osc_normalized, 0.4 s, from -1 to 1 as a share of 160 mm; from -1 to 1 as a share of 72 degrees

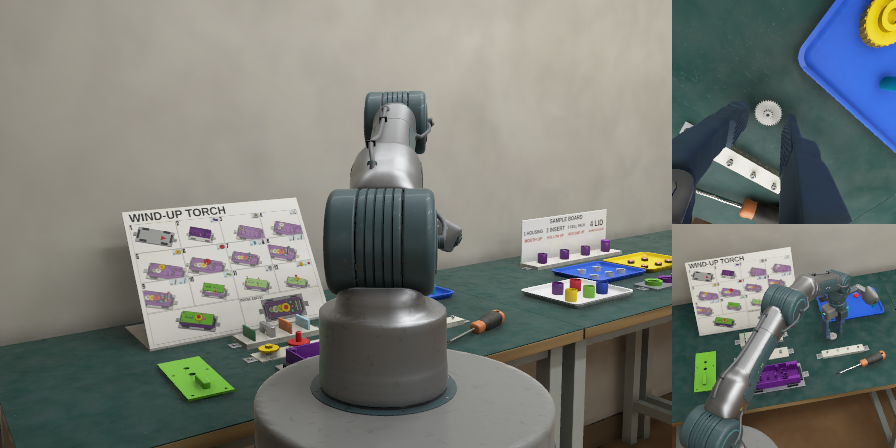R 516 -546 827, 0 -2 -100, 24 -97 2, 43. Base. Camera -517 533 1245, 75 -64 -15, -65 -76 -2

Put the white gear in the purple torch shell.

[0.009, 0.013, -0.091, 0.000, 0.000, 0.006, 0.04, 0.000, 0.000, 0.000]
